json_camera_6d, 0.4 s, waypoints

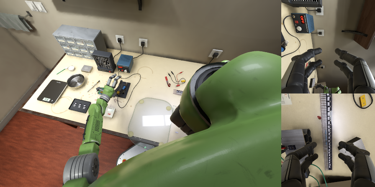R 502 -23 873, 0 50 87, 24 -84 48, 58, tips 18 -37 147, 18 36 147, -18 36 147, -18 -37 146. L -155 -101 769, 40 -80 45, 0 -49 -87, 33, tips 18 25 146, 18 -24 147, -18 -24 147, -18 25 147. Head -32 60. Camera 851, 0 -49 -87
{"right": {"position": [0.502, -0.023, 0.873], "rotation": [-0.971, -0.207, 0.122, 0.240, -0.842, 0.482], "gripper": 0.058, "thumb": [0.018, -0.037, 0.147], "index": [0.018, 0.036, 0.147], "middle": [-0.018, 0.036, 0.147], "ring": [-0.018, -0.037, 0.146]}, "left": {"position": [-0.155, -0.101, 0.769], "rotation": [-0.917, -0.347, 0.199, -0.002, -0.492, -0.871], "gripper": 0.033, "thumb": [0.018, 0.025, 0.146], "index": [0.018, -0.024, 0.147], "middle": [-0.018, -0.024, 0.147], "ring": [-0.018, 0.025, 0.147]}, "head": [-0.552, 1.052]}

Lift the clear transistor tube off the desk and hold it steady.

{"right": {"position": [0.503, -0.020, 0.878], "rotation": [-0.971, -0.206, 0.123, 0.240, -0.843, 0.482], "gripper": 0.058, "thumb": [0.018, -0.038, 0.147], "index": [0.018, 0.036, 0.147], "middle": [-0.018, 0.036, 0.147], "ring": [-0.018, -0.037, 0.147]}, "left": {"position": [-0.154, -0.100, 0.769], "rotation": [-0.916, -0.348, 0.198, -0.002, -0.491, -0.871], "gripper": 0.034, "thumb": [0.018, 0.025, 0.146], "index": [0.018, -0.025, 0.147], "middle": [-0.018, -0.025, 0.147], "ring": [-0.018, 0.025, 0.147]}, "head": [-0.553, 1.052]}
